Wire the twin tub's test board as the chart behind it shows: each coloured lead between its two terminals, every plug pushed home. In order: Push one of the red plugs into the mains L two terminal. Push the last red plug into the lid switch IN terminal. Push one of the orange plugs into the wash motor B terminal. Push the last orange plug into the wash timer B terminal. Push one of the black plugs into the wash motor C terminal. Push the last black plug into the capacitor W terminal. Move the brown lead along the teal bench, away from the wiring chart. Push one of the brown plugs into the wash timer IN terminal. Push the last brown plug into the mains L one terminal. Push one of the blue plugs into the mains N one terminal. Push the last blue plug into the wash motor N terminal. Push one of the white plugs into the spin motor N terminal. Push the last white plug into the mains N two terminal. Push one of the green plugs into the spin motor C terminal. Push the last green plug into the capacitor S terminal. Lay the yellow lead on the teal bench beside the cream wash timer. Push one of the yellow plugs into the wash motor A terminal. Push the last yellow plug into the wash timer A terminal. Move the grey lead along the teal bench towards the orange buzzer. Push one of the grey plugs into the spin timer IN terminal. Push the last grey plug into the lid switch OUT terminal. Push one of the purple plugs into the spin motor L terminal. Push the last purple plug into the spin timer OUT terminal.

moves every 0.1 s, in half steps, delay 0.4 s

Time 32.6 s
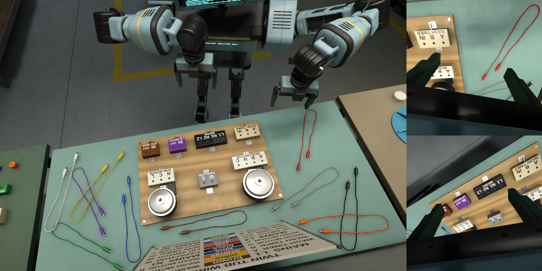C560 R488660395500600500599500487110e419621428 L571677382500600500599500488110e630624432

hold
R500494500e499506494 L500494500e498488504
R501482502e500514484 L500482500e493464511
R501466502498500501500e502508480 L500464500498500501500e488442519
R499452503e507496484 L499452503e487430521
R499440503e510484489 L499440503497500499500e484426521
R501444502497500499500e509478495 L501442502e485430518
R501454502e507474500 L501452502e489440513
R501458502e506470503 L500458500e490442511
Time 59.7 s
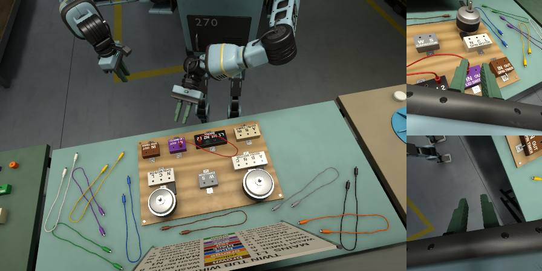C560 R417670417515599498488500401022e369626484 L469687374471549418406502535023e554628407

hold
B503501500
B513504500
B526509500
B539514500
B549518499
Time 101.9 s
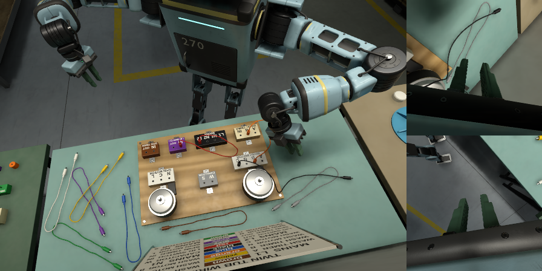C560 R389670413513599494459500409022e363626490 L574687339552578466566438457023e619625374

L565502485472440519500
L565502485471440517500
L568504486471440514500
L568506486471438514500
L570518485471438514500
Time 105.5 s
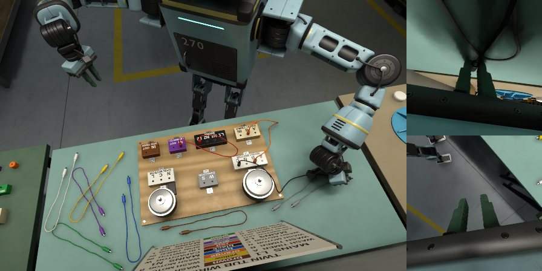C560 R388670413514599494459500409022e363626490 L631727329567574492512500599012e628639384

L475382501533556497500
L469390499535560493500
L455406498535564493500
L437426500534564492500
L421452500533564490500
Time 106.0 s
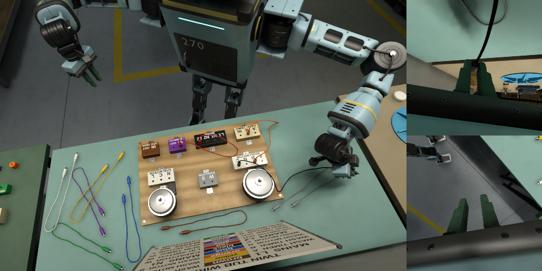C560 R389670413513599494459500409022e363626490 L627707329564576487533488594012e633637393

L414474499531564489500
L409490500531566489500
L409496500530564487500
L412500500528564484500
L417502500527564482500
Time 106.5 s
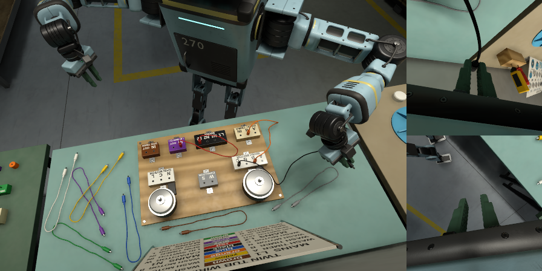C560 R389670413513599494459500409022e363626490 L611687329558578475576461552012e635635397

L417502500527566482500e470488457
L417502500526564480500
L418500499523564480500
L418504502522566478500
L419500501521564476500
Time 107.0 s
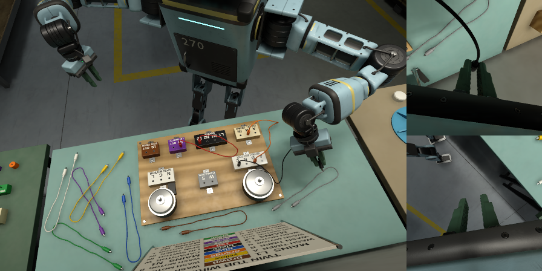C560 R389670413513599494459500409022e363626490 L588686329550578463581443489012e629634386

L417500500519564473500
L417500500518564471500
L417502500516564472500e445484458
L417502500515564470500e441482458
L417500500514562469500e435482459
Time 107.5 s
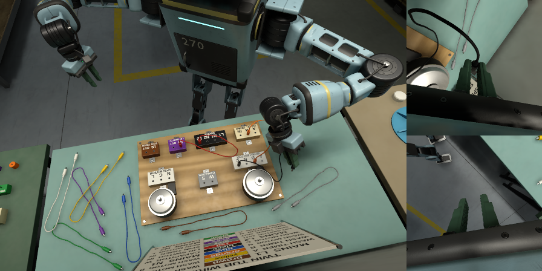C560 R389670413513599494459500409022e363626490 L566686329541578452544438436012e619632374

L413502502513564467500
L412498500510562466500
L409502500509562464500
L405502500508562463500
L403500501507560464500e410476476
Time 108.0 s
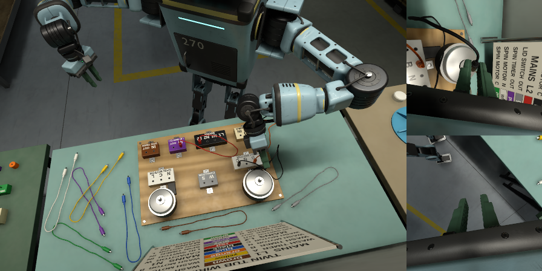C560 R389670413513599494459500409022e363626490 L543687329532575442482445418012e603628362

L399502501506560462500
L394512501504560459500
L393524502502558460500
L403538501500550465500
L419546501500540472500
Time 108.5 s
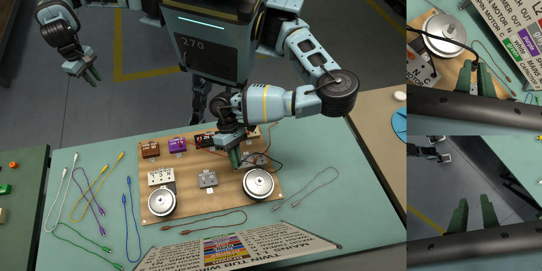C560 R389670413513599494459500409022e363626490 L518687328521571433425468442012e581624353

L443548501500526484500
L462538502500512493500
L482522501501504497500
hold
hold
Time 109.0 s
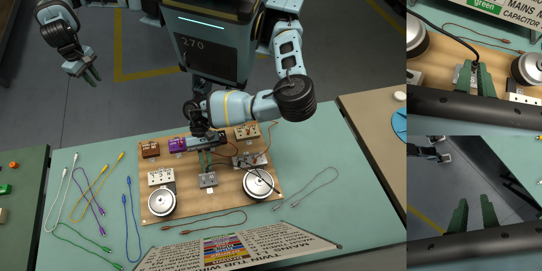C560 R388670413513599494459500409022e363626490 L493695328513567427402498481012e555624351

hold
hold
hold
L524506493e517494497
L545512485499500498500
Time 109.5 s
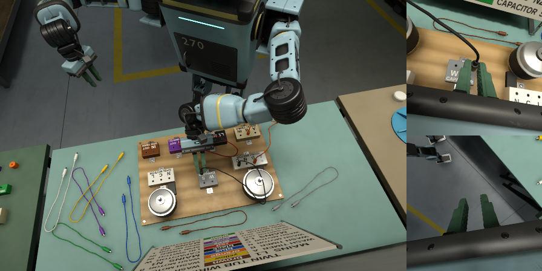C560 R389670413513599494459500409022e363626490 L489699328511567427401500484012e549627351

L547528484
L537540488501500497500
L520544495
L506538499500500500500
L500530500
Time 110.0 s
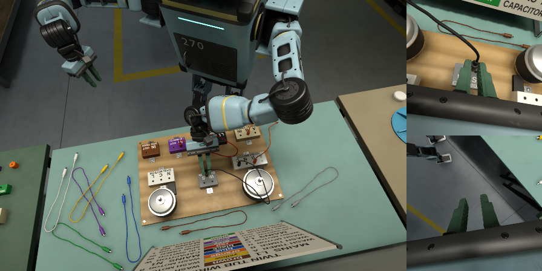C560 R388670413514599494459500409022e363626490 L495701326512567426401500484012e553627351

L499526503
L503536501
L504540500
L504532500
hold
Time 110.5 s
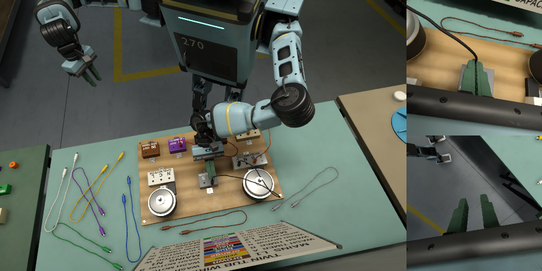C560 R389670413513599494459500409022e363626490 L498709325512565425401500484002e555631350

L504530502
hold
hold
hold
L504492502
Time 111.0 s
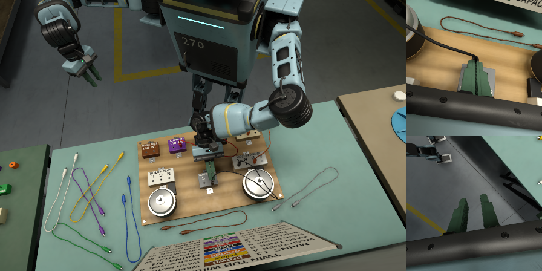C560 R389671413514599494459500409022e363626490 L499710325512563424401500484002e554633350

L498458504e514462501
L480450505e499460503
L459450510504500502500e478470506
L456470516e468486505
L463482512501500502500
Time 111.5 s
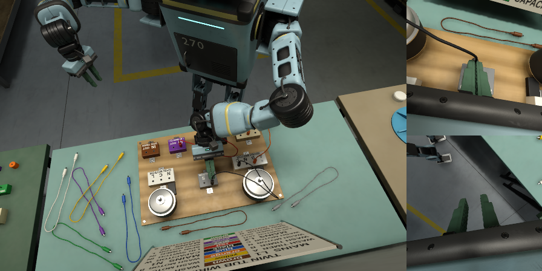C560 R389671413514599494459500409022e363627490 L499708326513565425401501484001e554632350

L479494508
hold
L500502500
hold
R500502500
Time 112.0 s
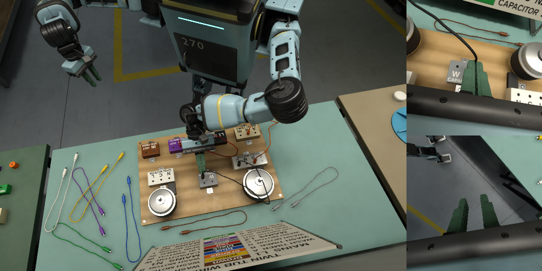C560 R388670413513599494459500409022e363626490 L490699328512567427401500484002e550626351

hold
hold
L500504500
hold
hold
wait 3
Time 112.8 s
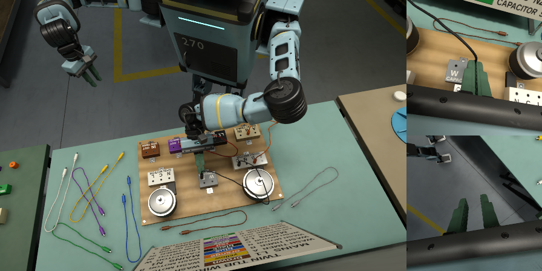C560 R389670413513599494459500409022e363626490 L489699328511567427401500484002e549626351

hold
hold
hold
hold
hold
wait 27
